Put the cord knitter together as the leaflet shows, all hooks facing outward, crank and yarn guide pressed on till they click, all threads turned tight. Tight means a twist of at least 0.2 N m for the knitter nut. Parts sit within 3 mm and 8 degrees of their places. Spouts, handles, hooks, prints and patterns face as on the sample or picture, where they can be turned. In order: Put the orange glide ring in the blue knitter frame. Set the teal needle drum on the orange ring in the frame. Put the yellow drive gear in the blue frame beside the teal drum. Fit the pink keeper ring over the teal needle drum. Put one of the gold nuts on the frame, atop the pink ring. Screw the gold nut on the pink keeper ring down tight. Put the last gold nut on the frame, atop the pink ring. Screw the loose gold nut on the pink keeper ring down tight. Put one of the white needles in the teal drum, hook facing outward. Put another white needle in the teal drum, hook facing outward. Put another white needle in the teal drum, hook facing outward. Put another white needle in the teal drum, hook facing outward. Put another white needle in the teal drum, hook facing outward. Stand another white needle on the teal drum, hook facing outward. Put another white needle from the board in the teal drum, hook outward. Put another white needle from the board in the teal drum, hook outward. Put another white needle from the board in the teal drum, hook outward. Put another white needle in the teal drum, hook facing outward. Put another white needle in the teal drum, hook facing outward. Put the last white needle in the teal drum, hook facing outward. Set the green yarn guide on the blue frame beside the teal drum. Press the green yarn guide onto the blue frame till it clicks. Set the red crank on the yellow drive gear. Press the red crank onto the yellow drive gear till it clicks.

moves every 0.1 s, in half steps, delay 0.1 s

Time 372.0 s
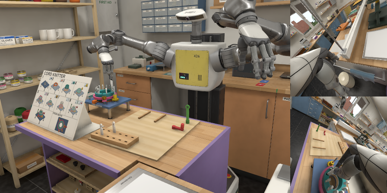C517 R448575606502600493531493405000t517540634i518558635m507548569r489546561e451526717 L582538442500600500485500599104t509510633i525388635m507387635r489387631e649525508

Rt502512496i502489496
hold
hold
R504502501499500499500
R504504501497502500500
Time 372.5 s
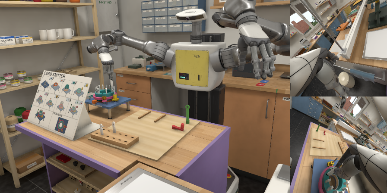C517 R448575606502600493531493405000t517541634i518558635m507548568r489546561e451525717 L582538442500600500485500599104t509510633i525388635m507387635r489387631e649525508

R503508503
R503512503
R501512501
R501508501
hold
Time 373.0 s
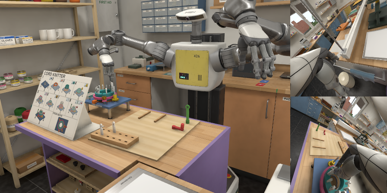C517 R448578606502600492530491405000t517541634i518558635m507548568r489546561e451526718 L582538442500600500485500599104t509510633i525388635m506387635r489387631e649525508

hold
hold
R501506501
R501518501
R501528501
R501532501
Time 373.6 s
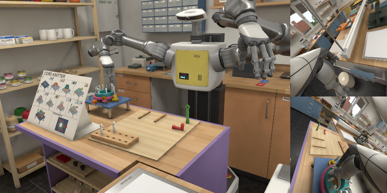C517 R448580606502600492530491405000t517541634i518558635m507548568r489546561e451526718 L582538442500600500485500599104t509510633i525388635m507387635r489387631e649525508

R501530501
R503522503
R503510503
hold
hold
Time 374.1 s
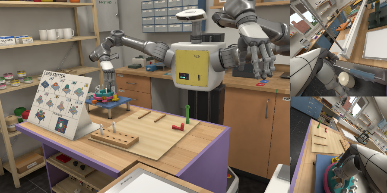C517 R448587606502600492530491405000t517541634i518558635m507548568r489546561e451526717 L582538442500600500485500599104t509510633i525388635m507387635r489387631e649525508

hold
Rt501505499i501494498
Rt500499500i500499500
Ri500501500
hold
Rt500499500i500501500
